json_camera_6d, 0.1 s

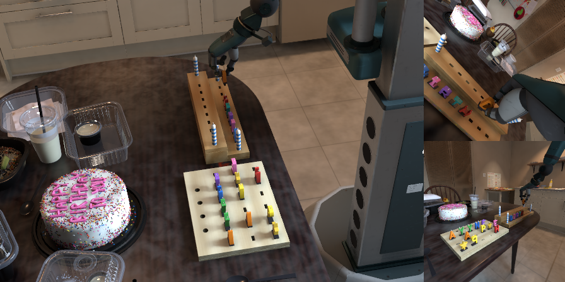R 33 -197 1620, 2 69 72, -99 13 -10, 0, tips 15 36 124, 16 58 125, 6 44 72. Base. Camera 1016, -6 -77 -63
{"arm": {"position": [0.033, -0.197, 1.620], "rotation": [0.159, 0.708, -0.688, -0.987, 0.127, -0.098], "gripper": 0.000, "thumb": [0.015, 0.036, 0.124], "index": [0.016, 0.058, 0.125], "middle": [0.006, 0.044, 0.072]}, "base": [0.000, 0.000, 0.000]}

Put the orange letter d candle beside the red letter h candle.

{"arm": {"position": [0.033, -0.197, 1.620], "rotation": [0.160, 0.709, -0.687, -0.987, 0.128, -0.099], "gripper": 0.000, "thumb": [0.015, 0.039, 0.124], "index": [0.016, 0.057, 0.125], "middle": [0.006, 0.044, 0.072]}, "base": [0.024, 0.000, 0.000]}
